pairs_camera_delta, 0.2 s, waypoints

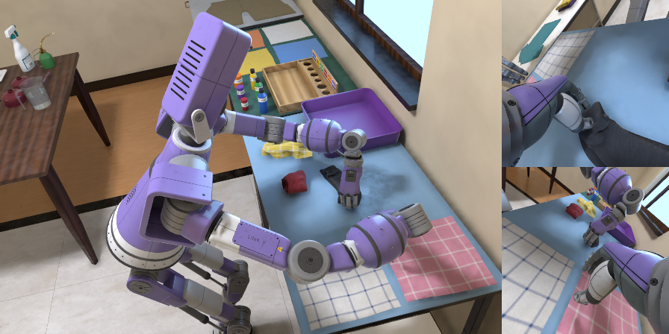R 389 213 1234, 13 74 66, -20 -63 75, 48, tips 15 15 124, 21 78 126, 4 79 125, -12 79 122. L 338 113 1469, 22 63 75, 27 -78 57, 20, tips 15 -30 124, 21 -66 125, 4 -65 125, -13 -63 122. Base. Camera 1876, -13 -74 -66

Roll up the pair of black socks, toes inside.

R: position x=+0 y=+0 z=+0 grip=+1 thumb thumb_x=+0 thumb_y=+0 thumb_z=+0 index index_x=+0 index_y=+0 index_z=+0 middle middle_x=+0 middle_y=+0 middle_z=+0 ring ring_x=+0 ring_y=+0 ring_z=+0 | L: position x=+1 y=+0 z=+3 rotation rx=-0.3 ry=-0.6 rz=+0.0 grip=-14 thumb thumb_x=+1 thumb_y=-10 thumb_z=-2 index index_x=+0 index_y=+5 index_z=-1 middle middle_x=+0 middle_y=+3 middle_z=-1 ring ring_x=+0 ring_y=+2 ring_z=+0 | base forward=+0 left=+0 turn_left=+0.0
